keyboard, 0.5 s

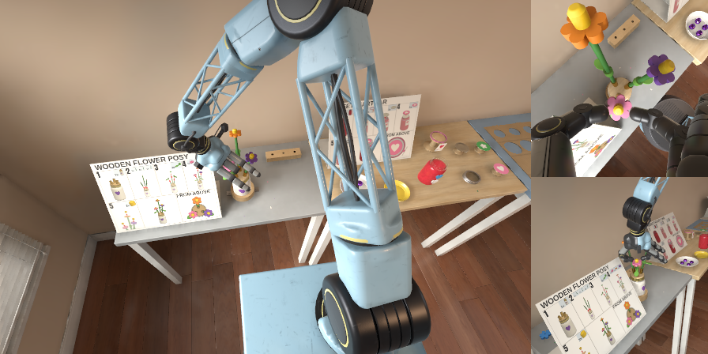R -137 741 578, 30 90 31, 76 -3 -65, 31, tips 0 -28 158, 30 125 157, 0 26 160, -30 123 159. Base. Camera 981, 0 82 58, 100 0 0

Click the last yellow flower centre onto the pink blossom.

> a2 r37 s13 i3 q8 j1
